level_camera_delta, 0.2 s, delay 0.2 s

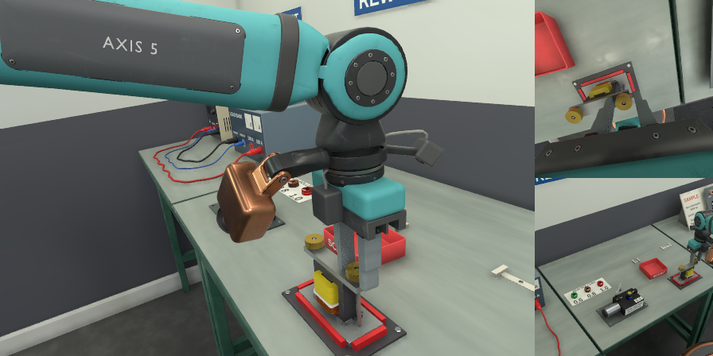R 77 256 349, 0 100 0, 36 0 -93, 35. Camera 357, -4 34 94, 99 12 0

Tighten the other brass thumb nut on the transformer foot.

R500500500500420500500
